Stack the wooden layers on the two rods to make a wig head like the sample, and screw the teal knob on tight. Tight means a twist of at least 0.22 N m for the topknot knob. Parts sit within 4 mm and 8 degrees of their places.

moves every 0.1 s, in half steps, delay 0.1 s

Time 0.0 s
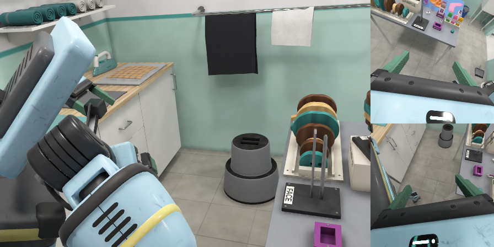C524 R465581381504566575598484509110e506592298 L432588484578561485483498401110e348616515

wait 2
B501502499
B502504498
B503507497
B504509497
B505511496
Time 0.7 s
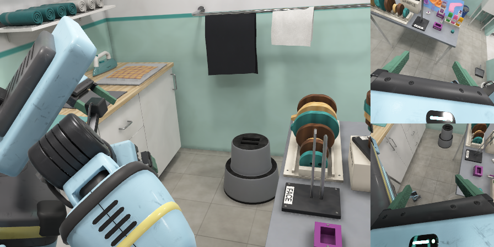C524 R465581383504566575598484508110e506592299 L433588486577561485482498402110e349616517

B506512495
B507515494
B508517493
B509518492
B510520492
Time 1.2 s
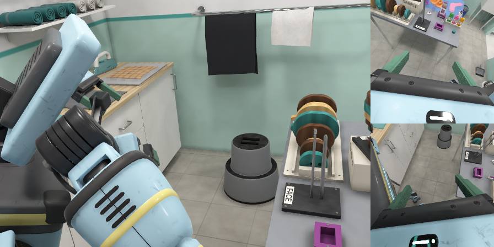C524 R465581390506566575599484506110e504592304 L436588494577561483480498402110e352616525

B511522491
B512524490
B512526489
B513528489
B514529488
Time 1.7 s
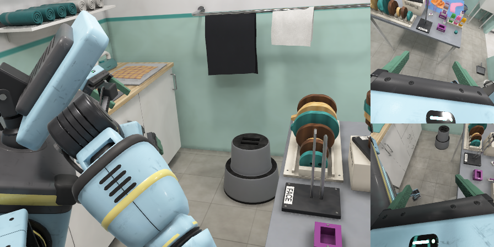C524 R466581401509566575599484503110e502592314 L441588506576561480477498403110e358616540

B515530488
B515531487
B516533486
B517534486
B517536485
